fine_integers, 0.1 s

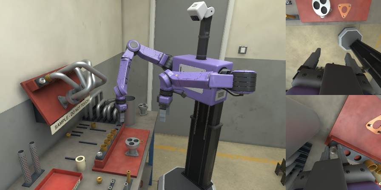R 468 -283 894, 1 0 -100, 17 98 0, 27. L 404 71 1051, 0 0 -100, -87 -50 0, 81. Base. Camera 1061 717 1523, -57 -74 -36, -79 61 2
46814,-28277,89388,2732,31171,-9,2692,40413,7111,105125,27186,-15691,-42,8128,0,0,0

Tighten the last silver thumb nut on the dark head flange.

46713,-28314,89373,5119,30871,-21,1369,40378,7121,105138,27188,-15691,-38,8128,-2,1,0
